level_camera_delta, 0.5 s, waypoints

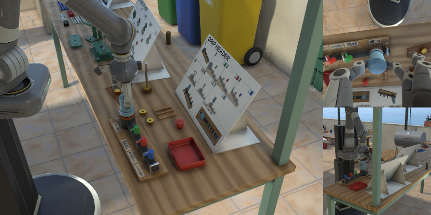R -146 800 1117, -1 100 3, -23 -3 97, 41, tips 0 -34 175, 30 95 177, 0 31 178, -30 94 177. Base. Camera 942, -1 60 80, 100 1 0

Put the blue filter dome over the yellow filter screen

R499500499500563500485t500519494i500500500m500471490r500500500 B500500500
